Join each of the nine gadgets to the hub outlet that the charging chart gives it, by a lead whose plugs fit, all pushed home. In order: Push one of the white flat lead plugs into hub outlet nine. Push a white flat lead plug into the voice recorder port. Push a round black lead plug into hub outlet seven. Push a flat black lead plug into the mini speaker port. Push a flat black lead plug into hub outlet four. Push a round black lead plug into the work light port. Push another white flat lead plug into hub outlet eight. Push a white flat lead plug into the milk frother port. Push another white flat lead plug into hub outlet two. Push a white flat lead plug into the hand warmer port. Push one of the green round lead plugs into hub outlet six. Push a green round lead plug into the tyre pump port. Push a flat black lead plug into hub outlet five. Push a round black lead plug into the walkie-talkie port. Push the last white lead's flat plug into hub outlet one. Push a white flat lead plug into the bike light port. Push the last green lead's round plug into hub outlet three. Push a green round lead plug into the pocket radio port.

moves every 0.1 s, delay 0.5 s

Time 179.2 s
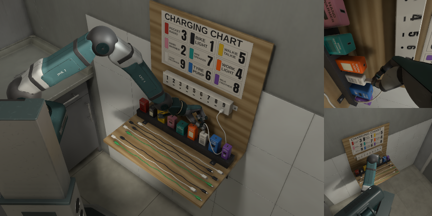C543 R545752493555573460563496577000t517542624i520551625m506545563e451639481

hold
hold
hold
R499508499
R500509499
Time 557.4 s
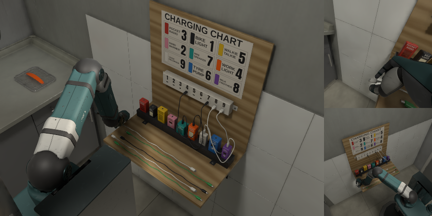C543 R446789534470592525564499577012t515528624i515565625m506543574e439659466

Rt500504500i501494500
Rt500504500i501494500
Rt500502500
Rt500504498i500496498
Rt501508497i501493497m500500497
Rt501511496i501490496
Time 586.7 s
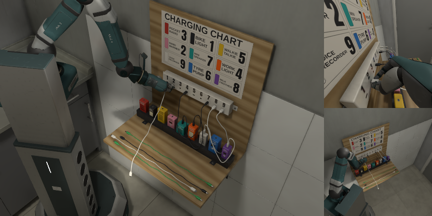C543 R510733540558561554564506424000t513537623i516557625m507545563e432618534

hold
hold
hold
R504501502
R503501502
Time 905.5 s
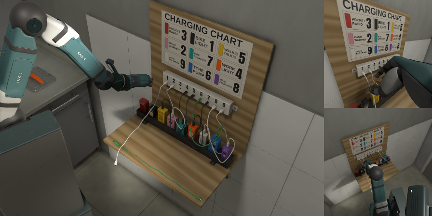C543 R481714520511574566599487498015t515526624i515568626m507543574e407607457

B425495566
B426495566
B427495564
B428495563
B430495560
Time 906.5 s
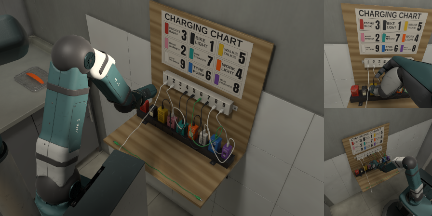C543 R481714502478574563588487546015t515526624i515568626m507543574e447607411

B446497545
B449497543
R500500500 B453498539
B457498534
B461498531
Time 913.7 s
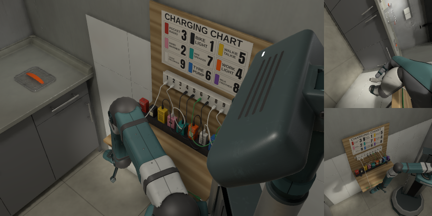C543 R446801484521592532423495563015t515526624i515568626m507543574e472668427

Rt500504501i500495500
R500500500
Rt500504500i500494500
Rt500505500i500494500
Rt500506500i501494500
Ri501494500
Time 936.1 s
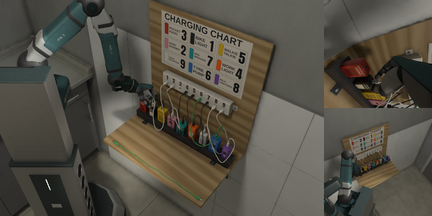C543 R488760540541587471570491571009t515530624i515564625m507543569e436627529

R501490499m500500502
R501491500m500501502
R500493500
hold
hold
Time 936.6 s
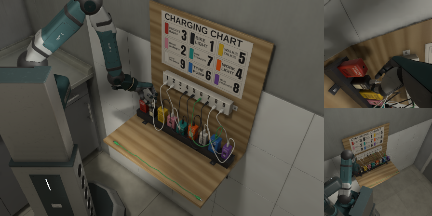C543 R488757540541587471570491571008t515530624i515564625m507543572e435626528

hold
hold
hold
Rt500504500i501495500
R500501499
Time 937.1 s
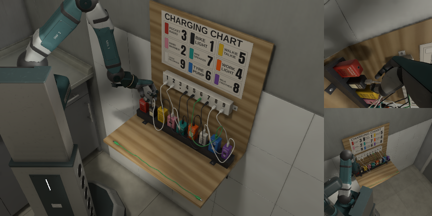C543 R489753540541586471570491571008t515530624i515564625m507543574e432622528

Ri501495500
Rt500503500i500496500
Rt500503500i500497500
Rt500503500
R500501500i501496499
Rt501509497i502489496m500500498
R500502500t500502499i500497499m499500500
R500502500t500506498i501494498m500500498
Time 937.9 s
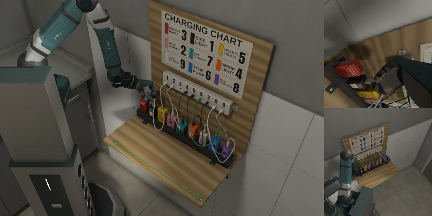C543 R489754539541586470570491571002t515534624i516558626m507543574e432622528

Rt501511496i502489495m500500497
Rt501514495i503486494
Rm500500497
Rt501514495m500500497
Ri501485494m500500497
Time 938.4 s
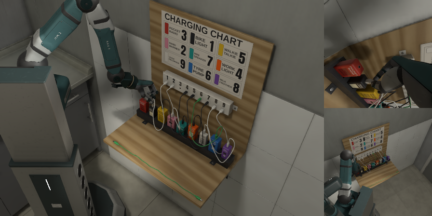C543 R489754539541586470570491571000t516538624i517553625m506543573e432623528

R500502500m500500497
R500503500m500500497
R499504500t501515495m500500497
R499504500m500500497
R499505500m500501498
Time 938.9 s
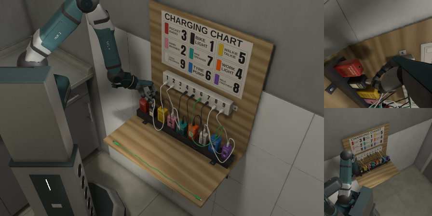C543 R489754539541586470570491571000t517539623i519553625m506544569e432623528

hold
Rm500501499
hold
hold
R501504500
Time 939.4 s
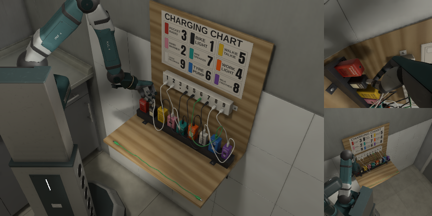C543 R489755539541586471570491571000t516539624i516553625m506544564e433623528

R502505500
R501506500
R500506499
hold
R500506500
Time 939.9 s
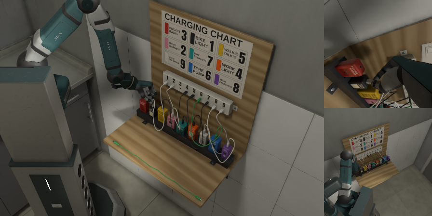C543 R488755539541586471570491571000t516539624i516553625m506545563e433624528

hold
hold
R500504500t501512496i502487495m500500501
R500503500t500503498i500498498m500500502
R500501500t499491500i499510500m500499506
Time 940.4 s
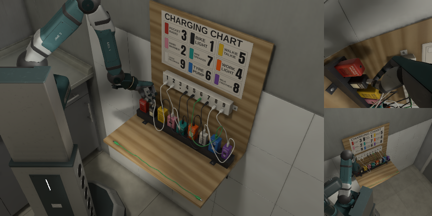C543 R489755539541586470570491571000t516539624i516553625m506545563e433624528

R499499500t500487501i499514501m500499506
R499497501t500486501i499514501
R499494501t500493501i499507501m500500502
R497492502t500498500m500500502
R495489503501500501500i500499500m500500502
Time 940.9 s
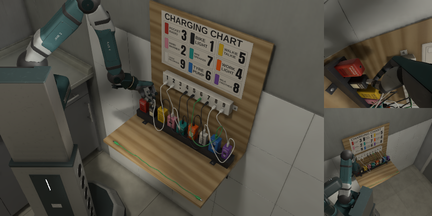C543 R489755539541586470570491571000t516539623i516554625m507545564e433624528

R492484506502500501500m500500502
R487480508503501503500m500500502
R477476512507504509500m500500502
R469475516510508515500
R469480515510510517500m500500502
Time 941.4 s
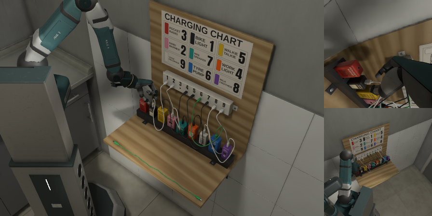C543 R488753540540587471570491571016t515526624i515568626m507544571e431622528

R474486512507509515500
R486493507504505509500
R495498503
hold
hold
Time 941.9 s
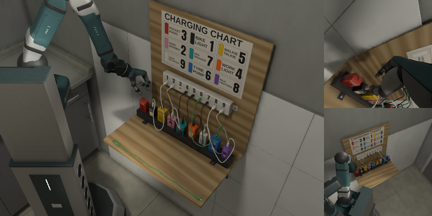C543 R476741546525595479577494564015t515526624i515567626m507544573e417611527

B500500501
B496500505
B488500513
B478500522
R500499498 B469499531
B462499540
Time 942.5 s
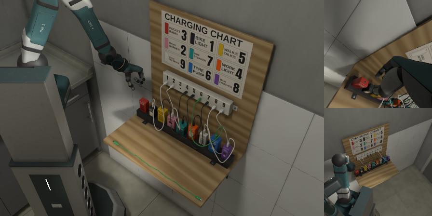C543 R470739549513598482581500559015t515526624i515567626m507544574e409606526

B454498547
R500500500 B447497554
B442497560
R499500500 B437496564
B433496569
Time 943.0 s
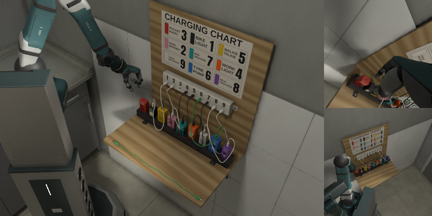C543 R467739546514598483577500564015t515526624i515567626m507544574e407606519

B430495571
B429495572
B429495572
B430495571
B432495570
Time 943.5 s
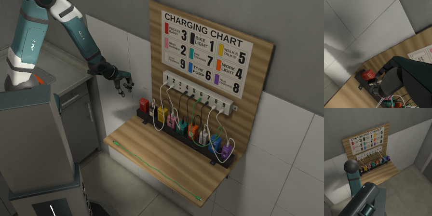C543 R458739536517598487562500578015t515526624i515567626m507544574e404606498

B434496566
B438496561
B444497557
R500500501 B451497550
B458498543
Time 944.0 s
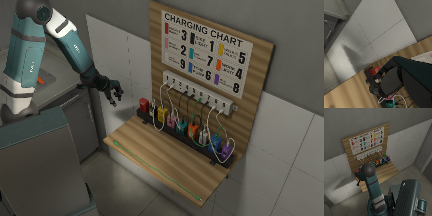C543 R449739520520598492539500592015t515526624i515567626m507544574e408606469

B466498535
B474499526
B482499517
R500501501 B491499508
hold
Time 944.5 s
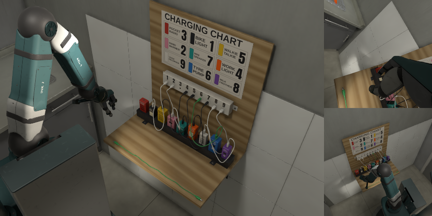C543 R445739505521598497517500599015t515526624i515567626m507544574e417606446

R500500501
hold
hold
hold
hold
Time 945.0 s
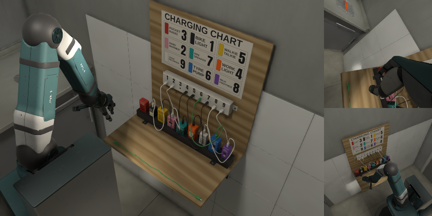C543 R446739499522598499509500600015t515526624i515567626m507544574e422606437

hold
hold
R502508499501504503500t500502500i500497500 B500500500
R504518499502509506500t500504500i500495500
R507529498503514509500t500504500i500495500
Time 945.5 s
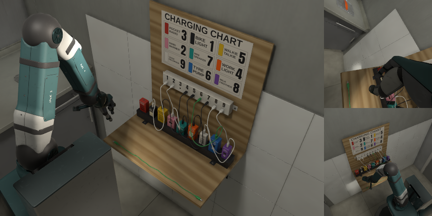C543 R445739499522598498509500600015t515526624i515567626m507544574e422606437

R508536497504518511500t500504500i500494500
R509540496505520512500t500504500i501494500
R509541496506521512500i501494500
R509540496506521512500t499504500
R509539496505520512500t500504500
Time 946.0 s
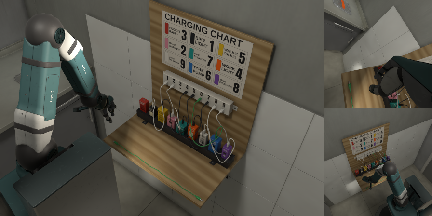C543 R446742499518598498515499599012t515528624i515565626m507544574e424608441

R507532496504516509500t500504500
R506523497503511506500t500501500i500498500
R504512498502506503500t500505499i501493498m500500498
Rt500502500i499500500m499500500
R500500499
